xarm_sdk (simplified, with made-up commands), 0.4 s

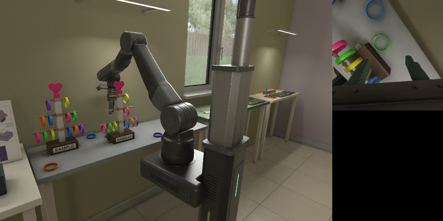R 669 -74 158, -3 13 -99, 75 -66 -11, 72. Base. Camera -419 636 522, 63 -73 -27, -75 -66 3
arm.set_servo_cartesian([668.9, -73.6, 158.1, -173.5, -4.5, 48.1])
arm.set_gripper_position(557)
base.move(0.0, 0.0, 0.0)

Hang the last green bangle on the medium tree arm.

arm.set_servo_cartesian([662.8, -34.7, 104.6, -177.5, 9.0, 37.6])
base.move(0.0, -0.1, 0.0)
